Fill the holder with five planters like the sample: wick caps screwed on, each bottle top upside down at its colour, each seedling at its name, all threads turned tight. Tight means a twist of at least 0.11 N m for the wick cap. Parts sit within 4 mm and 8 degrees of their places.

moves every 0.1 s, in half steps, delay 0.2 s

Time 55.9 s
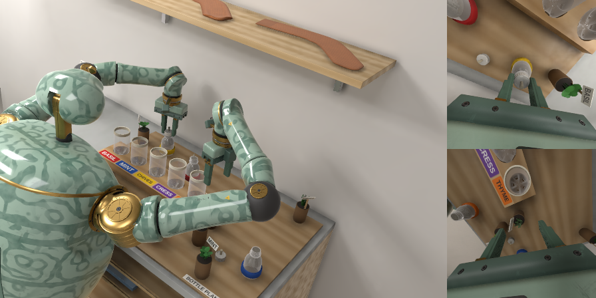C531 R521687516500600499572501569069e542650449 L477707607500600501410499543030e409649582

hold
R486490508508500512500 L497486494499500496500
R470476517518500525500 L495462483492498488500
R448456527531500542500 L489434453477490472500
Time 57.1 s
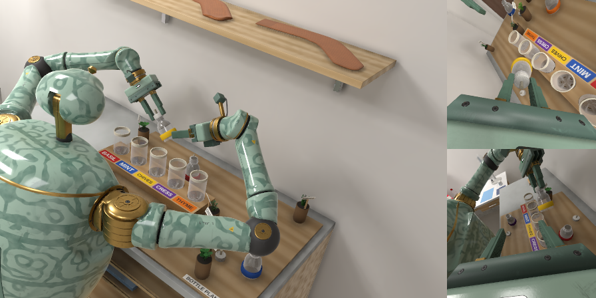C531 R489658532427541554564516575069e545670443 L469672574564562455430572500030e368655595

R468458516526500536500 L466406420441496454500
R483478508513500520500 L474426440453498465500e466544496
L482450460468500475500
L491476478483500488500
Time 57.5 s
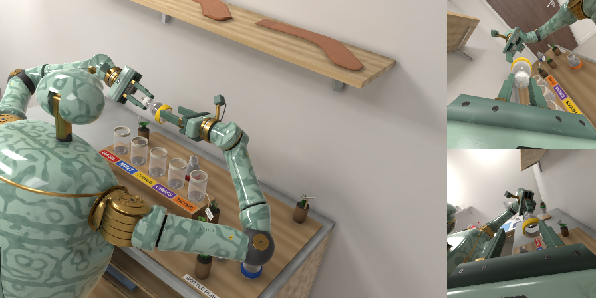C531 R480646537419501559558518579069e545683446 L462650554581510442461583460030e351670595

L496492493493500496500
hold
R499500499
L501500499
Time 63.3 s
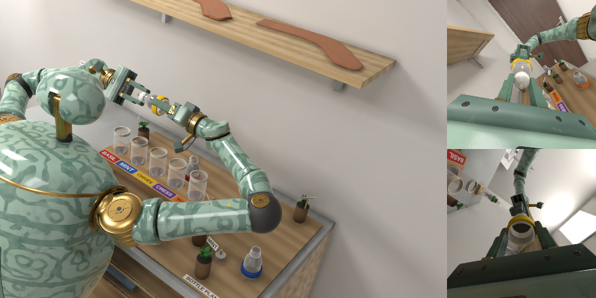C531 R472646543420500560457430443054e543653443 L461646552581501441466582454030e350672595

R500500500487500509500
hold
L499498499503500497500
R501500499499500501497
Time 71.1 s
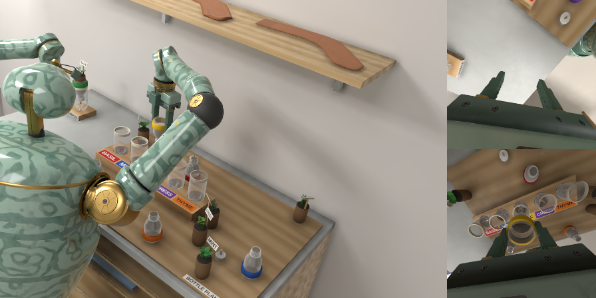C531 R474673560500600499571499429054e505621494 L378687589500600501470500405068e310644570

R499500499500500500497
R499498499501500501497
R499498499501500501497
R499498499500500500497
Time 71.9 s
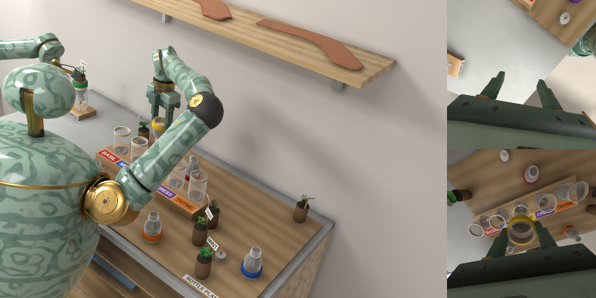C531 R474673560500600499571500429054e505621494 L378687589500600501470501405068e310644570

R500570500500500500497
R500578500500500500497
R500570500500500500497
R499554499
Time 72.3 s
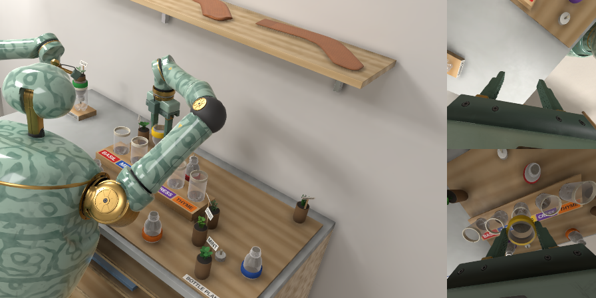C531 R474683560500600499571499429054e508625496 L379687589500600501470501405068e310644570

R499540499
R500530497
R500518497
hold
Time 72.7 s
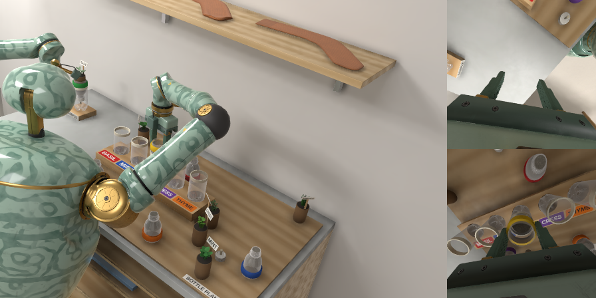C531 R474695560500600499571499429054e511630499 L378687589500600501470501405068e310644570

hold
R500500500500500500515
hold
hold
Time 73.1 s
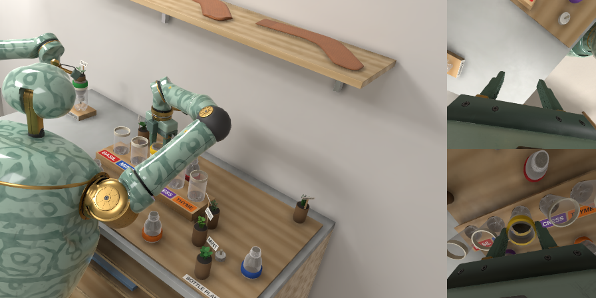C531 R474698559500600499571500429054e511631499 L378687589500600501470501405068e310644570

hold
R499494499
R500476500
R505462506500492500497
R523472528500466500500
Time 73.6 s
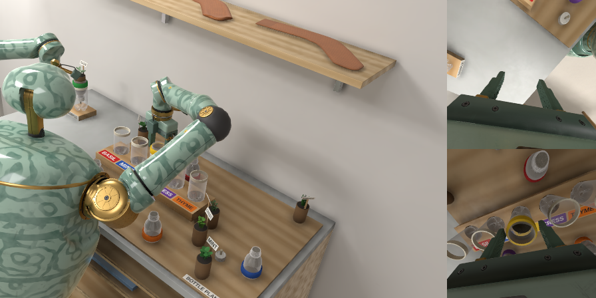C531 R474698560500600499571500429069e511631499 L378687589500600501470501405068e310644570

R545496554500440500497
R563528573500420500500
R571552582500408500497
R574560584501402499500
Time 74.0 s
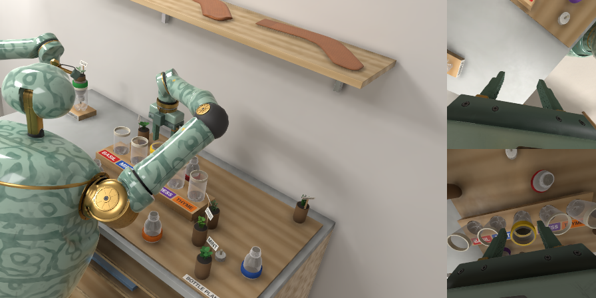C531 R479693566500600499585500447063e509631501 L378687589500600501470501405068e310644570

R572560586503404500497
R567556580503412500500
R560550570501420499497
R544536550501442499500
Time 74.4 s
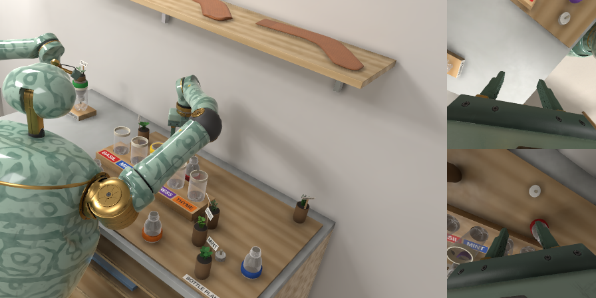C531 R495706586499600499598501521057e504645516 L378687589500600501470501405068e310644570

R527524532501462499497
R515512516501480499500
R505504506501492499497
hold
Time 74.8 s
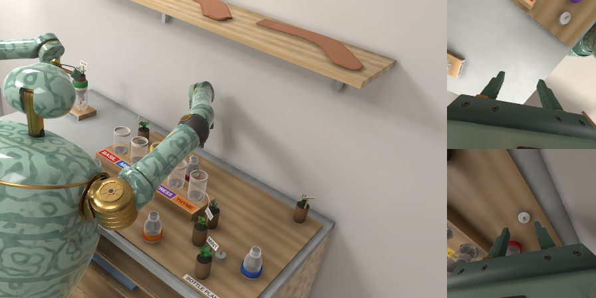C531 R503712595499600498584501554051e499652523 L378687589500600501470501405068e310644570

R499498499501500499497
hold
hold
R500514500
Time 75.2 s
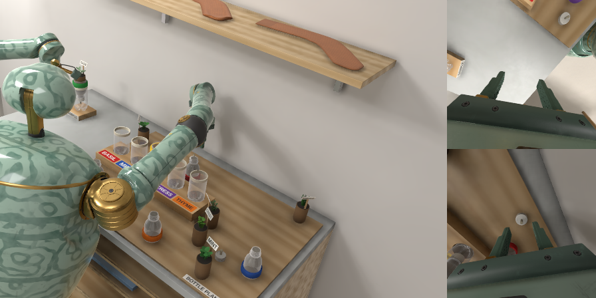C531 R504713596500600499582500558045e498653524 L378687589500600501470501405068e310644570

R500530500
R500546500
R500554500501500501497
R499548499
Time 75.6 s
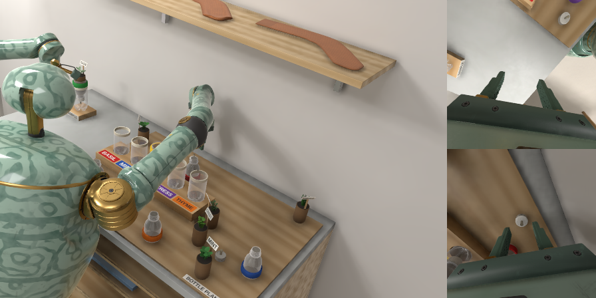C531 R504716596500600499582500558045e498655524 L378687589500600501470501405068e310644570

R499534499
R499516499
hold
hold
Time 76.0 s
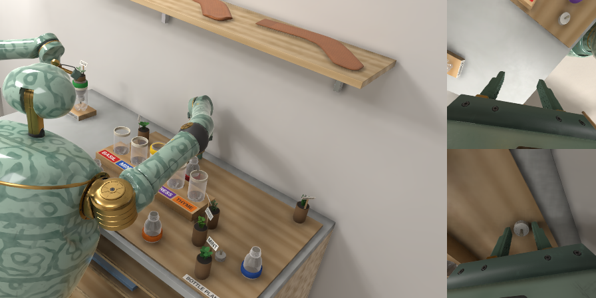C531 R504726596500600500582501558042e500660524 L379687589500600501470501405068e310644570

R501498499500500500494
hold
hold
R499498499500500500494
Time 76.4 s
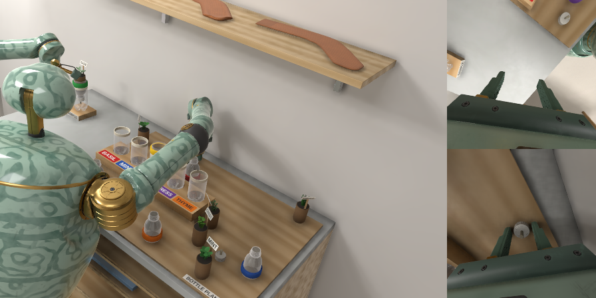C531 R504727596500600500582501557036e500660524 L378687589500600501470501405068e310644570

hold
R500498500500500500494
hold
hold
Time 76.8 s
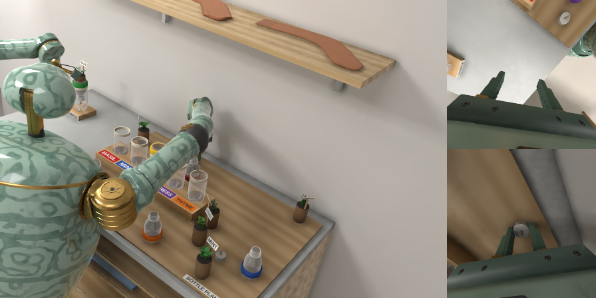C531 R504727596500600499582501557031e500660524 L378687589500600501470501405068e310644570

R499500499
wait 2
R499478499
R499456499
R500424497500498500500
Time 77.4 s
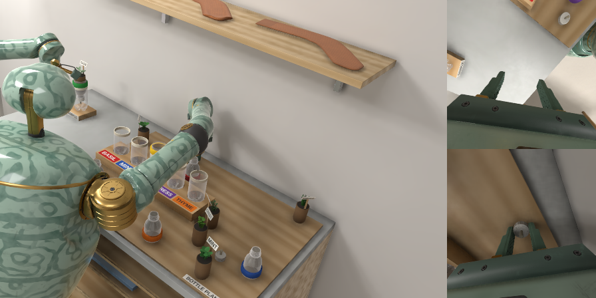C531 R504727596500600499582501557030e500660525 L378687589500600501470501405068e310644570

R500404492500490500500
R499412473500460500500
R500432453500428500500
R502458441500410500500
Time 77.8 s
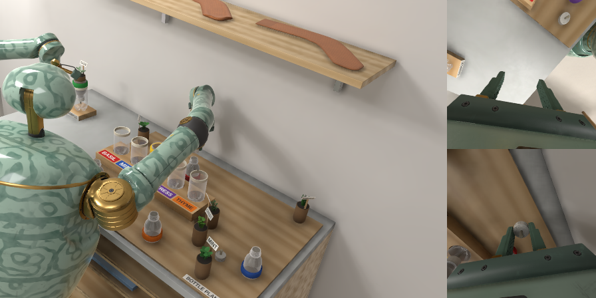C531 R504713595500600500580500560030e499653523 L378687589500600501470501405068e310644570

R501474436500402500500
R499480435500400500500e540464440
R499480438499400501500
R499482438497402500500
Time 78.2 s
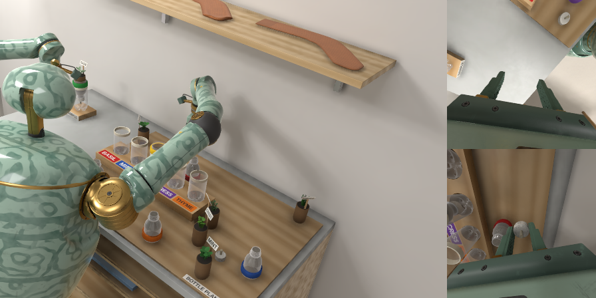C531 R504702584500600500531500595030e508643512 L379687589500600501470500405068e310644570

R499486443497412500500
R500488456500430500500
R500490470500452500500
R501494483500476500500
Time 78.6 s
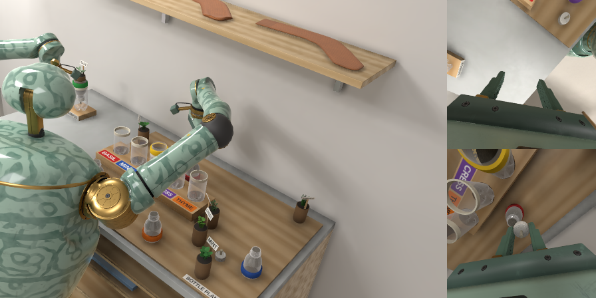C531 R504699572500600500463500593030e514637500 L378687589500600501470500405068e310644570

R499498493499492501500
hold
R500500500
R500502500
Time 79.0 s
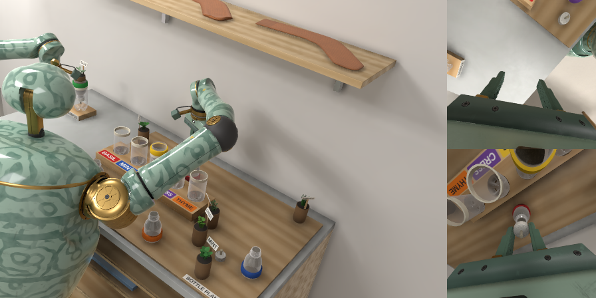C531 R504697568499600500443500582030e517637497 L378687589500600501470501405068e310644570

R500516500
R500530500500500497500
R500534500
R500530500
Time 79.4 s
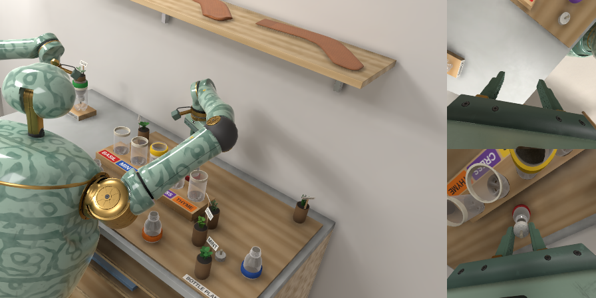C531 R504700568499600499443500582030e517638497 L378687589500600501470501405068e310644570

R500524500
R499518499
hold
hold
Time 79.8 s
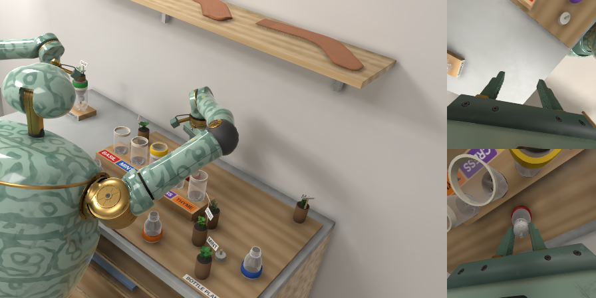C531 R504706568500600499443501582030e518641498 L379687589500600501470501405068e310644570

hold
R501506499499526501500
R500506497500556500500
R500506497500582500500
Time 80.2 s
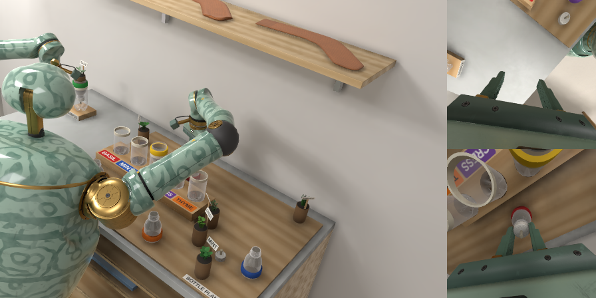C531 R504706568501600500443501582030e518641498 L378687589500600501470501405068e310644570

R500506497500598500500
R500506497500606500500
R500506497500608500500e500500500
R500506497500610500500
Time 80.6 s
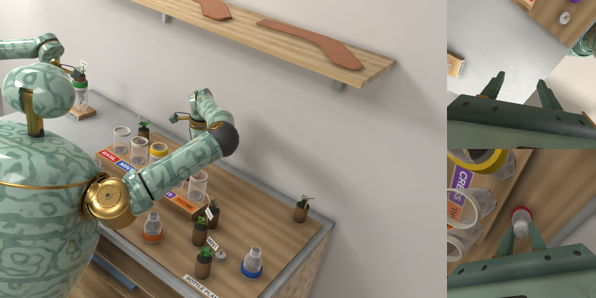C531 R504706568500600499493501600030e518641498 L378687589500600501470501405068e310644570

R500506497500608500500
R500506497500608500500
R499506499500608500500
R499506499500608500500
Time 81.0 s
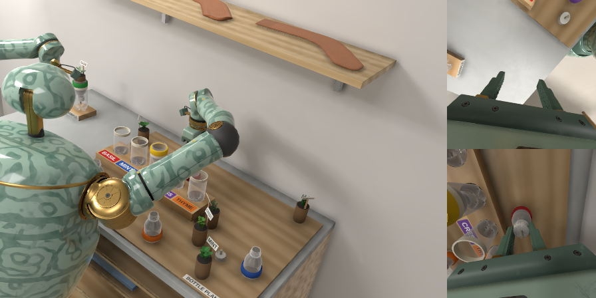C531 R504706568500600500566500575030e518641498 L378687589500600501470501405068e310644570

R499506499500608500500e500500500
R500506497500610500500
R499506499500608500500
R499506499500608500500
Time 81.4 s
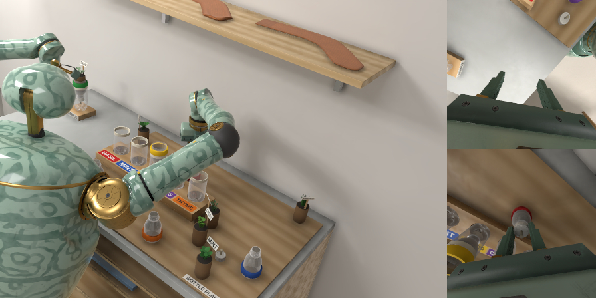C531 R504707568500600500600500497030e519641498 L378687589500600501470501405068e310644570

R499506499500608500500
R499506499499608501500
R499506499499608501500e499500501
R499506499500610500500
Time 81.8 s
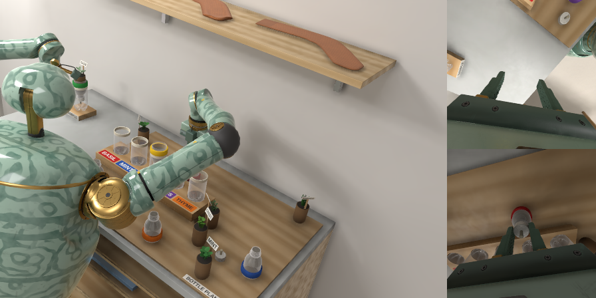C531 R503707568500600500569500427030e519642498 L378687589500600501470501405068e310644570

R499506499500608500500
R499506499499608501500
R499506499499610501500
R499506499500610500500
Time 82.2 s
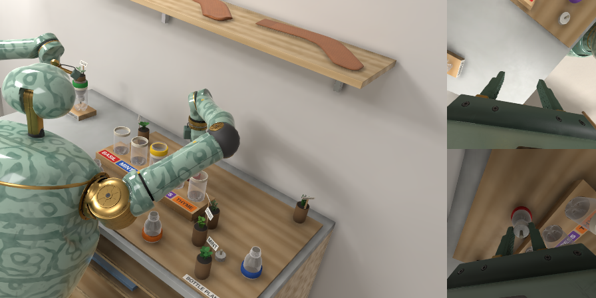C531 R503707568500600500497500400030e519642498 L378687589500600501470501405068e310644570

R499506499500608500500
R499506499499606501500e499500501
R500508500500604503500
R500506500500594500500
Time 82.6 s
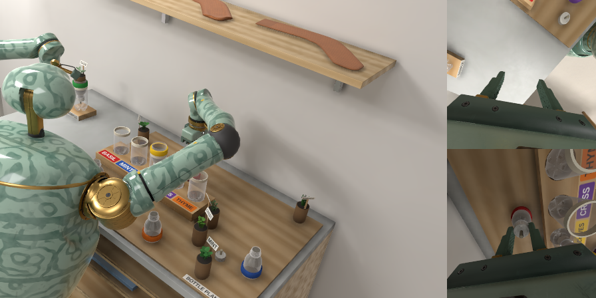C531 R503707568501600500427500432030e519642498 L378687589500600501470501405068e310645570

R499506499500578500500
R499506499500548500500
hold
R499506499499504501500
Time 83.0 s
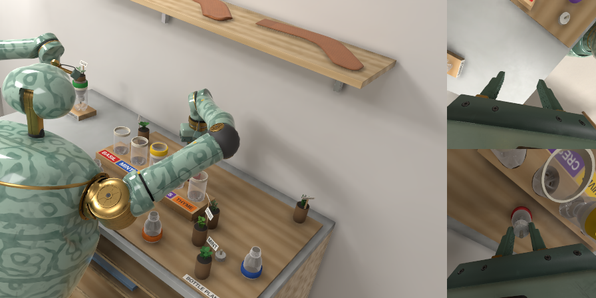C531 R504707568501600500401501488030e519643498 L378687589500600501470501405068e310645570

hold
hold
R499484499500494500500 L517490489495500489500
R499456499500486500500 L539476477487500471500
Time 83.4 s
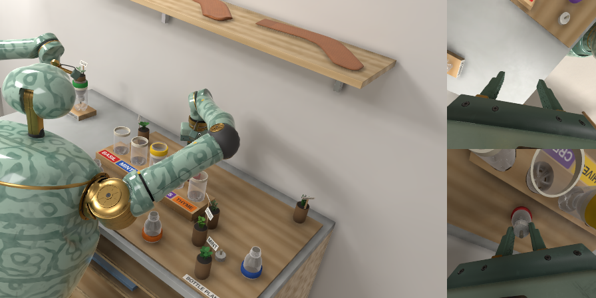C531 R504707568501600499400500491030e519643498 L378687589500600501470501405068e310645570

R500414500501474501500 L566456460478500450500e484522501
R499386499501466501500 L588440445472500433500e486536505
R492372497501454504500 L607426436467500418500e484548507
R485380495505442509500 L615418433460500411500
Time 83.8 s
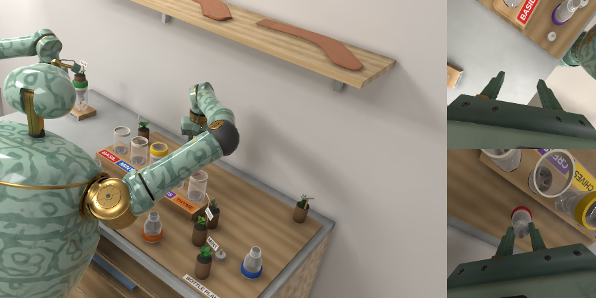C531 R504698568500600500402500481030e517639497 L386683585519598492470498405068e309647571

R468412489516424520500 L615408433461502408500
R452444481526410531500 L613404430461500408500
R445466480536404535500 L604408435462500412500
R444472481546404534500 L591416445464500421500
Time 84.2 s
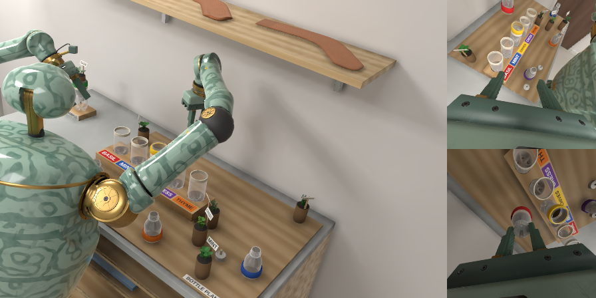C531 R500674567491600504419495442030e514630494 L410666572571565471467494406068e307658573

R441474481553408530500 L563436462474500440500
R441472478559412527500 L541456473483500458500
R441470478567416525500e538550459 L520476484489500477500
R443470480576420522500
